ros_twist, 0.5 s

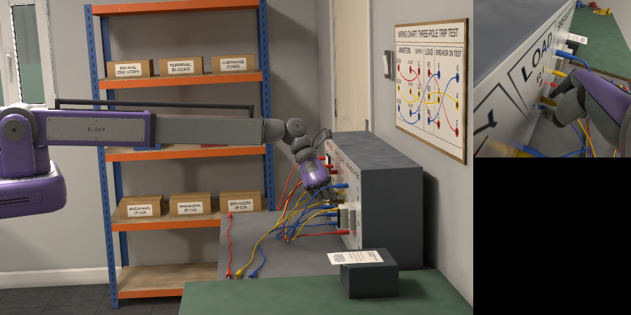R 872 -216 931, 48 -1 -88, -35 -92 -18, 6, tips 15 30 122, 15 69 123, 7 33 73, -8 29 67, -17 30 60. Base. Camera 26 -1797 1391, 33 93 -18, 94 -34 -5

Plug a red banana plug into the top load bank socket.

twist: {linear: {x: -0.050, y: 0.023, z: 0.041}, angular: {x: -0.02, y: 0.00, z: 0.09}}
gripper: {position: 0.009}
thumb: {thumb_x: 0.000, thumb_y: 0.000, thumb_z: 0.000}
index: {index_x: 0.001, index_y: -0.009, index_z: 0.001}
middle: {middle_x: -0.002, middle_y: 0.003, middle_z: 0.015}
ring: {ring_x: -0.001, ring_y: 0.004, ring_z: 0.020}
little: {little_x: -0.002, little_y: 0.003, little_z: 0.009}
cmd_vel: {linear: {x: 0.000, y: 0.000}, angular: {z: 0.000}}
